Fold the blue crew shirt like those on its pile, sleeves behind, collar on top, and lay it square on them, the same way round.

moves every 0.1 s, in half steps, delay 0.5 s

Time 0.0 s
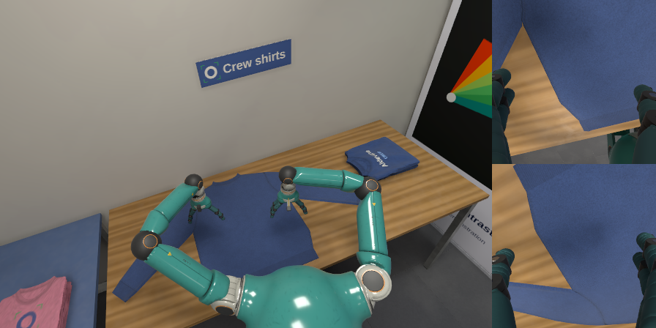C542 R522746436500600500400500502126t500425646i512574647m488574647e594700422 L429746435500600500600500499127t500575645i512426647m488426647e402683365

hold
B504499494
B514496479
B526493461
B534490448
B537489445
B533490451
B523493466
B509497485
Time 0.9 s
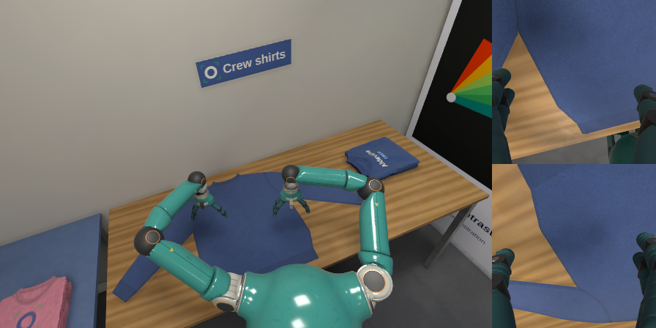C542 R527745439501600500400501506126t500425646i512574647m488574647e597700422 L434746441500600500600500495127t500575645i512426647m488426647e404683370

hold
hold
hold
hold
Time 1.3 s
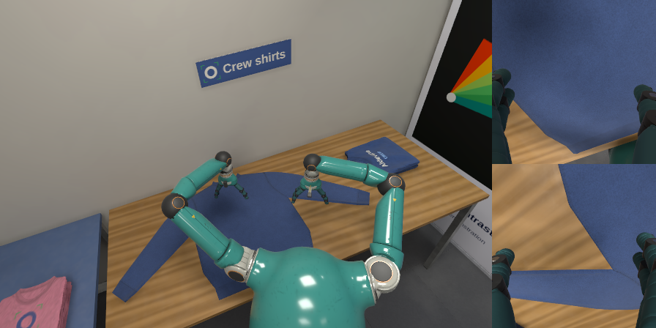C542 R550746453500600500402500521126t500425646i512574647m488574647e616700424 L458747469500600499598500479127t500575645i512426647m488426647e417683402

hold
hold
hold
R511502506t500508500i500492500m500492500
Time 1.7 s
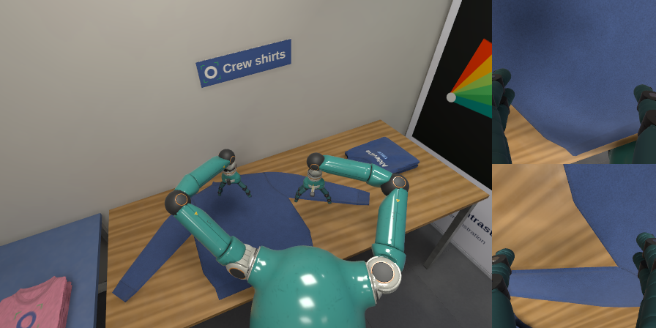C542 R551746452500600500403500523126t500425646i512574647m488574647e619700424 L460746469500600500598500478127t500575645i512426647m488426647e420683407

R525506513500502500500t500512500i500488500m500488500
R541510521500504500500t500511500i500489500m500489500
R554512526500504500500t500509499i500490499m500490499
R567514532500504500500t500507500i500489500m500489500
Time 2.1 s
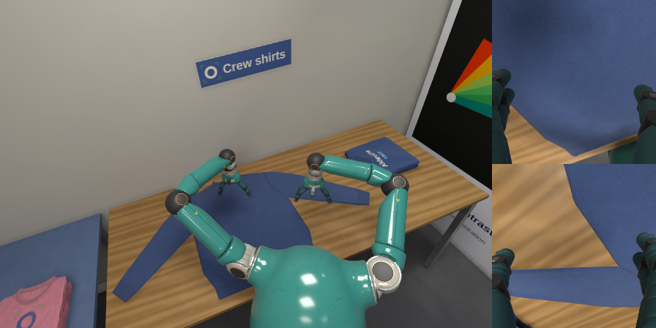C542 R552746452500600500403500523126t500425646i512574647m488574647e619700424 L460746470500600500598500478127t500575645i512426647m488426647e420683407

R576516536500506500500t500506500i500489500m500489500
R579518537500506500500t500506500i500488500m500488500
R577518538502506500500t500507500i500489500m500489500e537510480
R577516538t500507500i500489500m500489500
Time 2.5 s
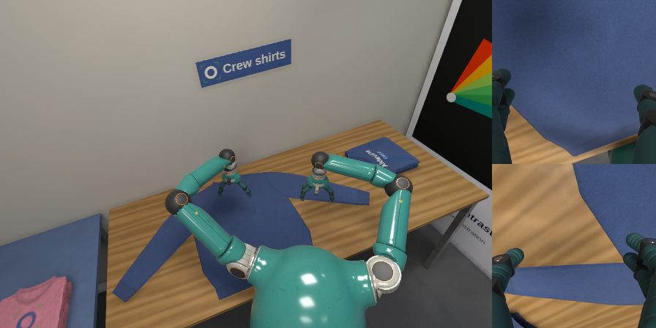C542 R560748456500600500403500525106t500438646i512561647m488561647e625702422 L460746470500600500598500478127t500575645i512426647m488426647e420683407

R579514537500504500500t500508500i500488500m500488500
R579518537500506500500t500508500i500489500m500489500
R579518537500506500500t500509500i500495500m500495500
R577518538500506498500t500509500i500496500m500496500
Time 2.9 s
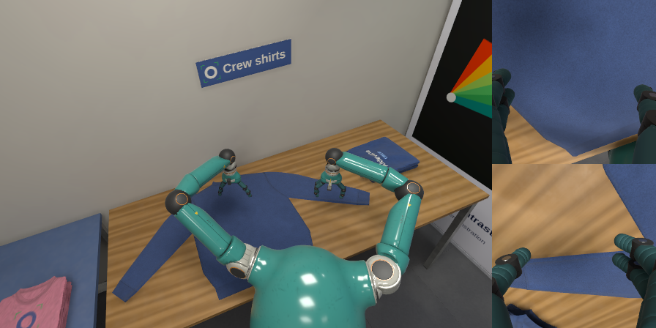C542 R574751463500600500404500528087t500445646i512549647m488549647e632705419 L460746470500600500598500478127t500575645i512426647m488426647e420683407

R577516538502506498500t500509500
R577518538502506500500t500502499i500496499m500496499e514508489
R578518536502506500500t500513498i500488498m500488498
R579516537502506500500t500503500i500498500m500498500
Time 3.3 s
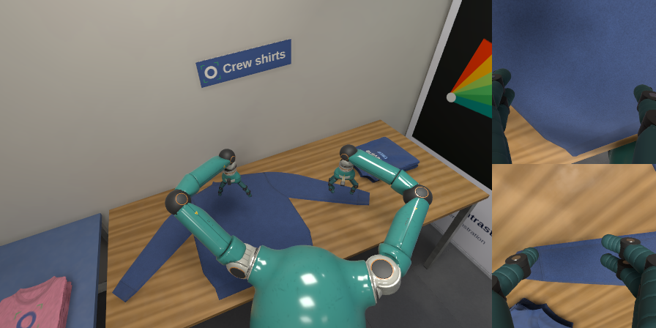C542 R591755471500600500405500532065t500454646i512536647m488536647e639708416 L460746470500600500598500478127t500575645i512426647m488426647e420683407

R575516538500504500500t500514498i500492499m500492499
R568516534500504500500t500498501i500506501m500506501
R559514529
R545510522502504498500
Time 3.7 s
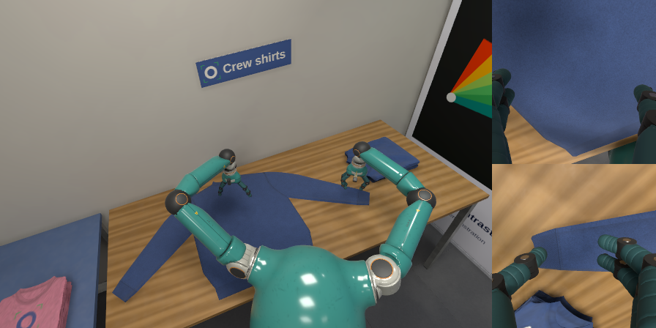C542 R608759479500600500407500536054t500462645i512532646m488532646e642711414 L460747470500600500598500478127t500575645i512426647m488426647e420683407

R531506514
R516504509
R505502503
R500500500
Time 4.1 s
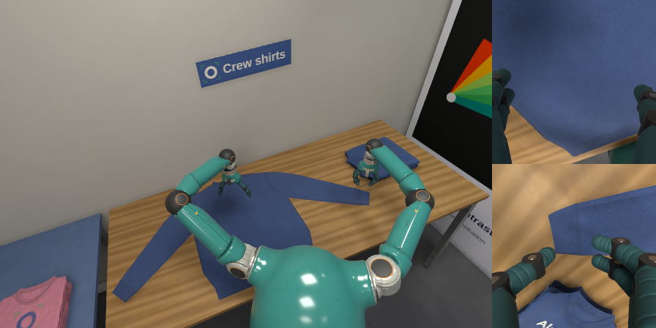C542 R625762487499600500408499539045t500468645i512530646m488530646e642714415 L460746470500600500598500478127t500575645i512426647m488426647e420683407

hold
R500500500
R498510500
R496522501
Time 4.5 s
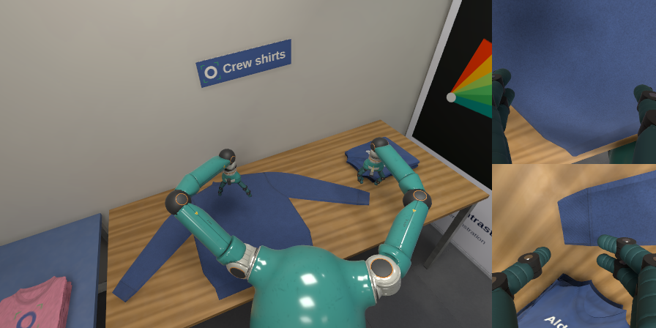C542 R630763489500600500408500540050t500466646i512533647m488533647e641715416 L460746470500600500598500478127t500575645i512426647m488426647e420683407

R494536501
R492546502500498502500e504516501
R490558502500496502500e504520501
R490564502e503524504
R490562500500498500500
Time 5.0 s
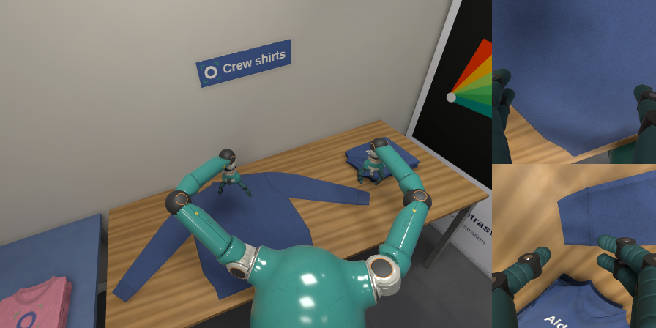C542 R629764489500600500408500540050t500466646i512533647m488533647e641716416 L460746470500600500598500478127t500575645i512426647m488426647e420683407

R492552502500498500500
R494542499500498500500
R494530501
R498524500
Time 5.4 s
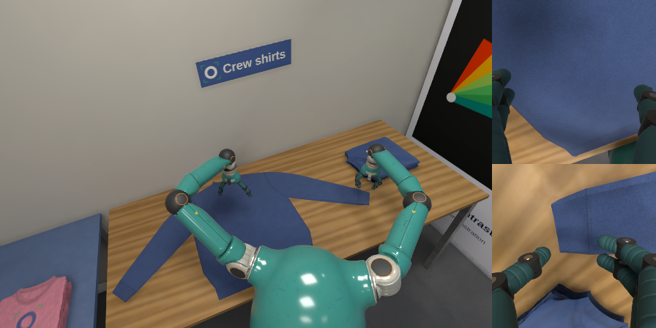C542 R628775490500600500408500539050t500466646i512533647m488533647e642721416 L460747470500600500598500478127t500575645i512426647m488426647e420683407

R500522500
R500520500
R500516500
R500512500
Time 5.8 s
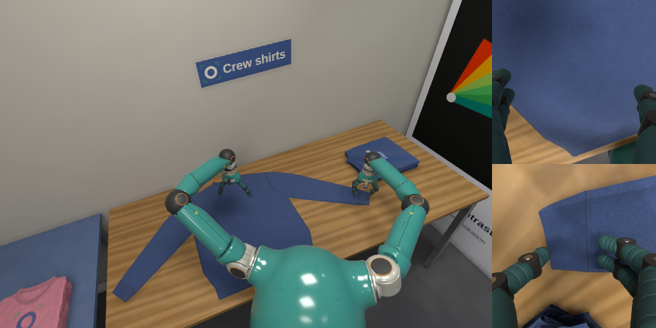C542 R626785490500600500407500538050t500466646i512533647m488533647e642725417 L460746470500600500598500478127t500575645i512426647m488426647e420683407

R500508500
hold
hold
R500504500t500505500i500496500m500496500
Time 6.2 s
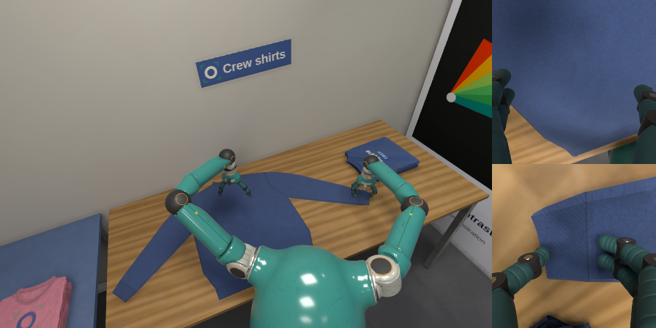C542 R626790490500600500407500537050t500466646i512533647m488533647e642727417 L460746470500600500598500478127t500575645i512426647m488426647e420683407

R500506500i500495500m500495500
Rt500505500i500495500m500495500
R500506500t500506500i500495500m500495500
Rt500506500i500495500m500495500
Rt500506500i500495500m500495500
Rt500506500i500495500m500495500
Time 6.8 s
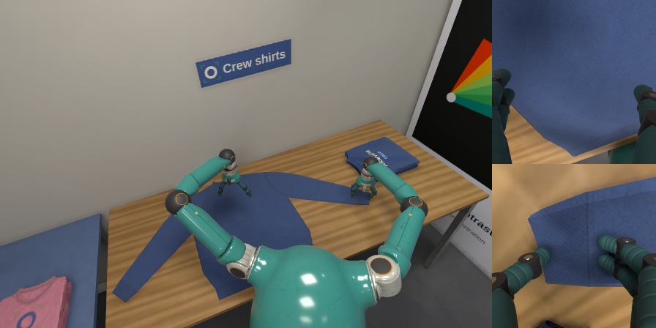C542 R626792490500600500407500537049t500466646i512533647m488533647e642728417 L460746470500600500598500478127t500575645i512426647m488426647e420683407

Rt500506500i500495500m500495500
Rt500506500i500495500m500495500
Rt500506500i500494500m500494500
Rt500505500i500494500m500494500
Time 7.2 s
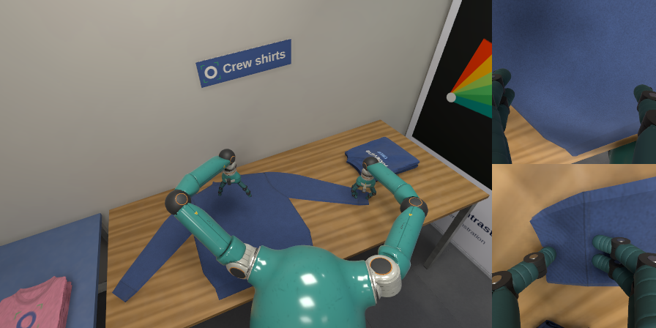C542 R626792490500600500407500537037t500473646i512527647m488527647e642728417 L460746470500600500598500478127t500575645i512426647m488426647e420683407

Rt500505500i500494500m500494500
Rt500505500i500494500m500494500
Rt500505500i500494500m500494500
Rt500505500i500494499m500494499
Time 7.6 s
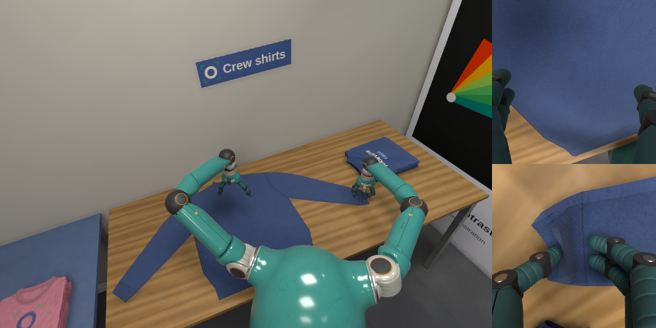C542 R626792490500600500407500537026t500479646i512522647m488522647e642728417 L460746470500600500598500478127t500575645i512426647m488426647e420683407

Rt500505500i500493499m500493499
Rt500505500i500494499m500494499
Rt500505500i500494500m500494500
Rt500505500i500495500m500495500
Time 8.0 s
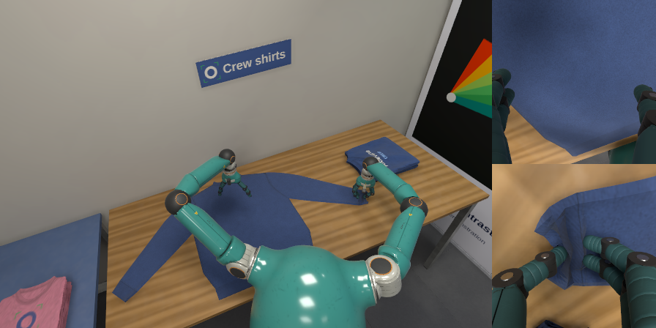C542 R626792490500600501407500537015t500485646i512517647m488516647e642728417 L460746470500600500598500478127t500575645i512426647m488426647e420683407

Rt500505500i500494500m500494500
Rt500501499i500493499m500493499
Ri500493499m500493499
Ri500492499m500492499
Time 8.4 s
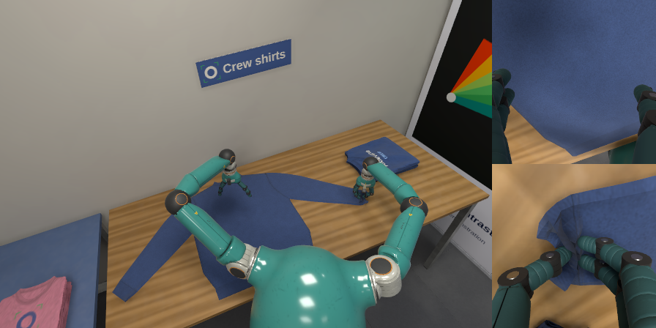C542 R626792490500600501407500537004t500490646i512511647m488511647e642728417 L460746470500600500598500478127t500575645i512426647m488426647e420683407

Ri500493499
Rt500514494i500489495m500489495
Rt500526486i500481489m500480489
Rt500535477i500474483m500474483
Rt500534478
Rt500533478i500475485
hold
R500504500
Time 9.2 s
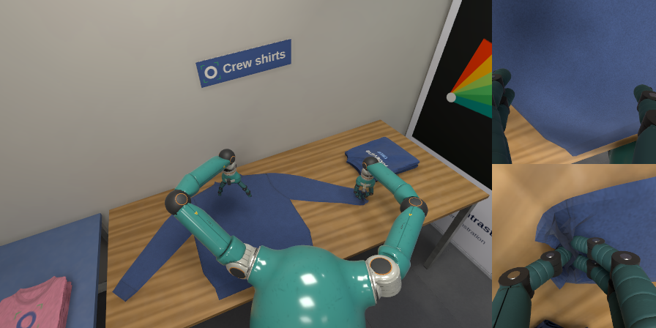C542 R625792490500600501407499537000t500490646i512505647m488504648e642728417 L460746470500600500598500478127t500575645i512426647m488426647e420683407

R498496498500498500500
R491484496
R484468493500496500500
R478456492500494500500
R469450488498490500500
R464448485498486500500e498468498
R462448483500484500500
R459450479500484498500
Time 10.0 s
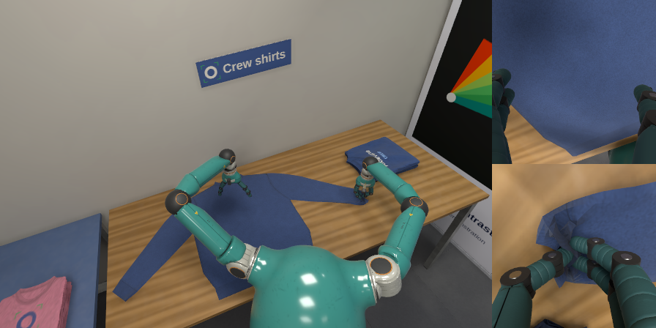C542 R624790489500600501407499536000t500491645i512504647m488504647e642726416 L460746470500600500598500478127t500575645i512426647m488426647e420683407

R457452478500484500500
R457454478500484500500
R457454476500484500500
R454452474498482500500
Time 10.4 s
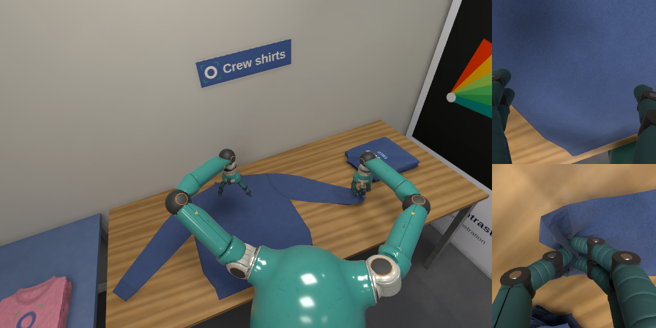C542 R619780487499600500404499530000t500491645i512504647m488504647e642722416 L460746470500600500598500478127t500575645i512426647m488426647e420683407

R454454474498482500500
R455456476500484500500
R457456476500484500500
R457456476498482500500e486474503
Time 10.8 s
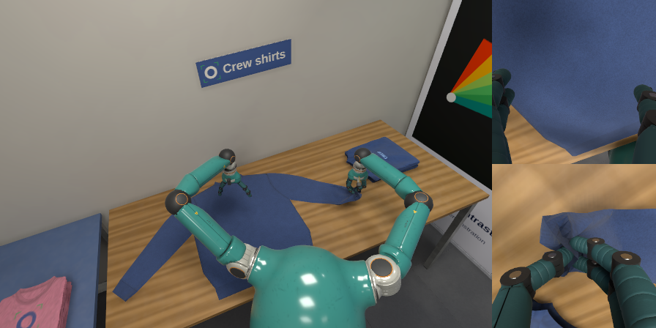C542 R610770483500600501402500518000t500492645i512504647m488504647e642717415 L460746470500600500598500478127t500575645i512426647m488426647e420683407

R455456476498480500500e484474503
R454456474500480500500e484474503
R454456474500480500500
R454456474498482500500
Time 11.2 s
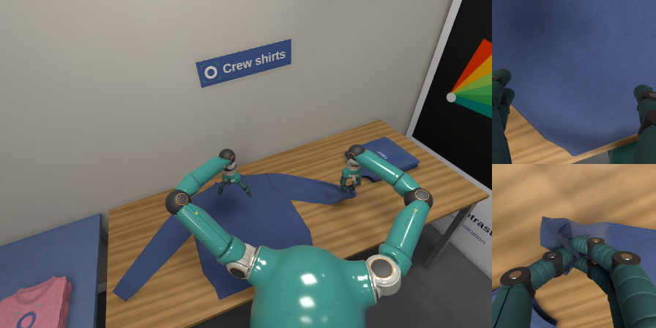C542 R600760477500600501400500505000t500492645i512504647m488504647e640712416 L460746470500600500598500478127t500575645i512426647m488426647e420683407

R454460474498482500500
R456460474500482500500
R459462478500482500500
R466468480500486500500
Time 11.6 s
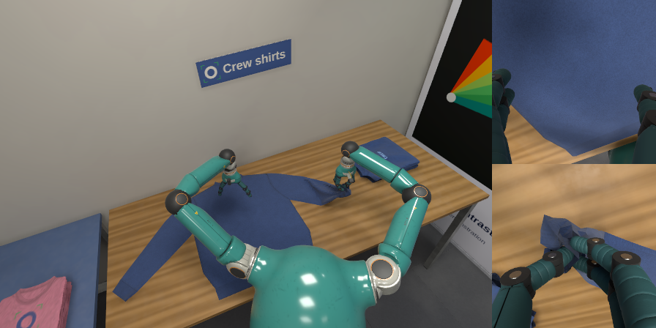C542 R589749471500600501401500489000t500492645i512504647m488504647e636706416 L460746470500600500598500478127t500575645i512426647m488426647e420683407

R475478485500490500500m500475485e485478499
R484486491500492500500e491480496
R493492495e497490496
hold
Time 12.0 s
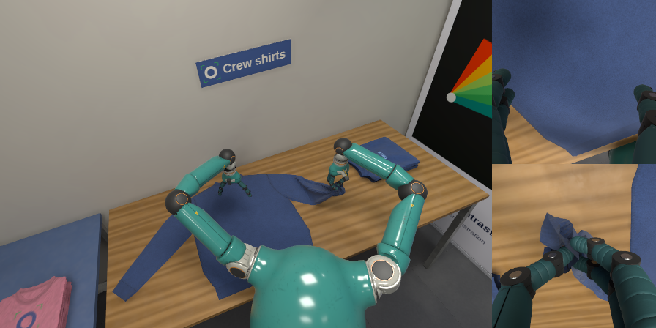C542 R580741467500600500403500478000t500492645i512504647m488504647e633703418 L460746470500600500598500478127t500575645i512426647m488426647e420683407

R500502500
hold
hold
hold
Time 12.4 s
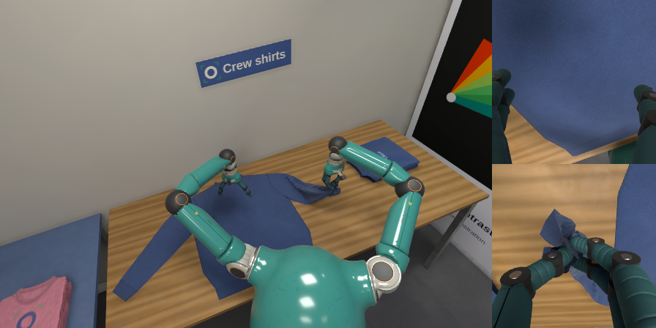C542 R574736463500600500405500469000t500492645i512504647m488503647e630698418 L460747470500600500598500478127t500575645i512426647m488426647e420683407

hold
hold
hold
hold
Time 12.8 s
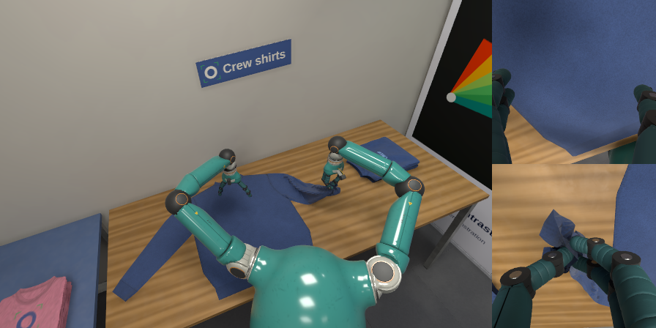C542 R574736463500600500405500469000t500492645i512504647m488503647e630698418 L460746470500600500598500478127t500575645i512426647m488426647e420683407

R491494496500498500500
R482488489500494500500
R470480483500488500500e484478499
R461478477500484500500e477466496
R452476473500482500500e473470499
R447480470500482500500e470480504
R443482468500480500500e469484506
R445488468500480500500
R444494466500478502500
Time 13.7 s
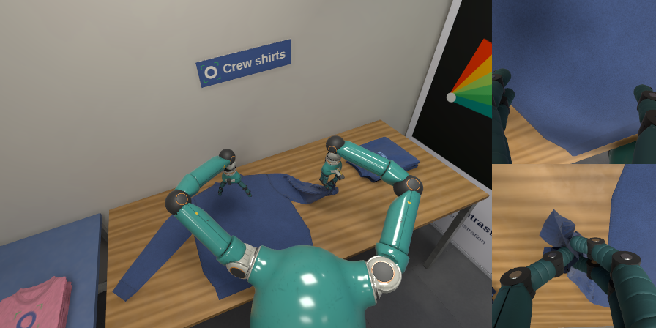C542 R571733461500600500407500464000t500492645i512504647m488503647e628696418 L460746470500600500598500478127t500575645i512426647m488426647e420683407

R446502466500478502500
R447510468500478502500
R445518468500480502500
R447526468503480504500
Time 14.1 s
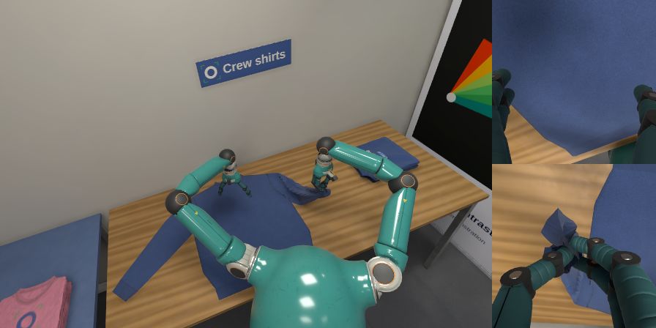C542 R558728454500600500413500450000t500492645i512504647m488503647e619690419 L460746470500600500598500478127t500575645i512426647m488426647e420683407

R447530468503478504500e473502509
R449534467503478504500
R449536469503480504500t500532479
R451536471500480502500
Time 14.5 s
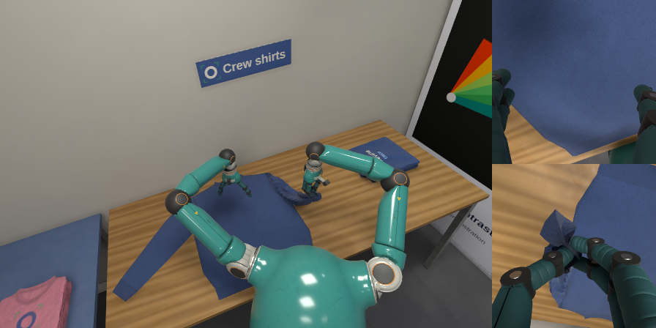C542 R548729448499600501421500438000t500492645i512504647m488503647e615690421 L460746470500600500598500478127t500575645i512426647m488426647e420683407

R451536471500480502500
R453536470503480504500
R455540470503482504500
R458542474501484504500
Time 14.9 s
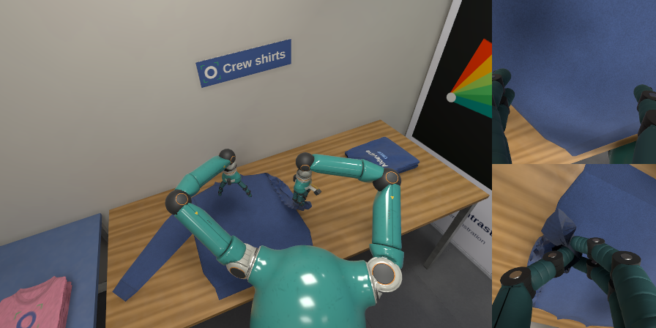C542 R534736440497600503433500425000t500492645i512504647m488503646e607692424 L460746470500600500598500478127t500575645i512426647m488426647e420683407

R460544473500482502500e469530516
R460546473500482502500
R458548474501482504500
R460548473501484504500
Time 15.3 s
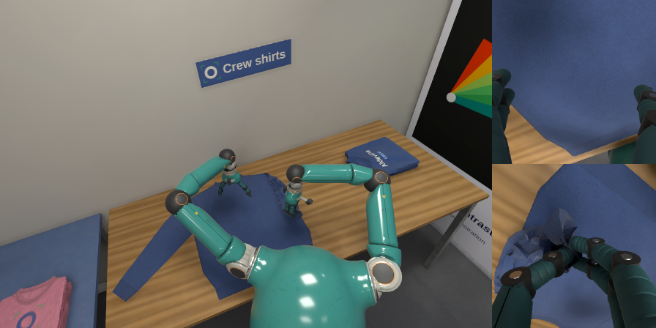C542 R525743435495600503444500417000t500492645i512504647m488503646e602694426 L460746470500600500598500478127t500575645i512426647m488426647e420683407

R460548473503484504500
R460548475503484504500
R458548476500482502500
R458546474500484502500
